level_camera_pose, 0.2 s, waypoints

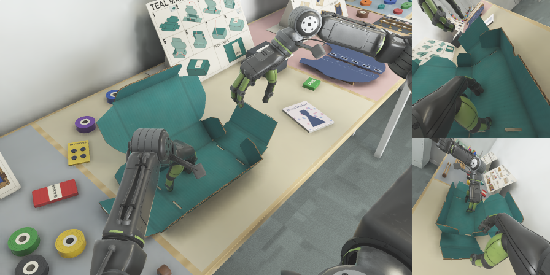R 129 515 761, -7 100 -3, -94 -8 -33, 57, tips 15 11 125, 23 84 125, 6 83 125, -10 40 66, -22 39 60. L -57 652 614, -11 99 8, -49 1 -87, 58, tips 13 -9 124, 22 -83 124, 6 -82 125, -10 -40 63, -21 -40 57. Base. Camera 669, 1 65 76, 100 -2 0
R532629440493600497406492467057t500500500i500500500m500500500r500500500l500500500 L486663403489599508451501413058t500500500i500500500m500500500r500500500l500500500 B500500500

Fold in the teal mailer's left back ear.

R522630431497600499404497474057m500501500 L486667402490599505451500413055t503497500i501502502l501500501
